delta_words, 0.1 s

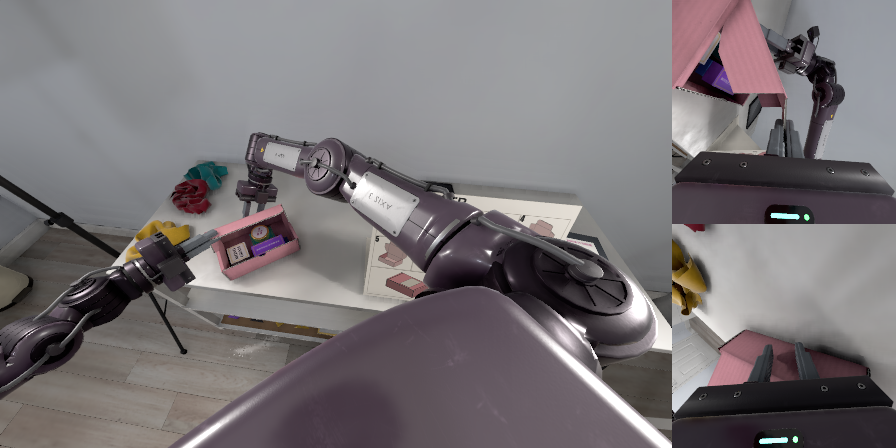R -271 568 450, -32 83 -46, 74 52 43, 30. L -279 424 285, 63 17 76, -20 -91 37, 2. Base. Head -33 53. Camera 612, 0 80 60, 100 0 0

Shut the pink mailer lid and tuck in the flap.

R away 1 L right 1 down 14 near 2 tipaway 21 ccw 1 tipleft 11 close 2 B500500500 E501500
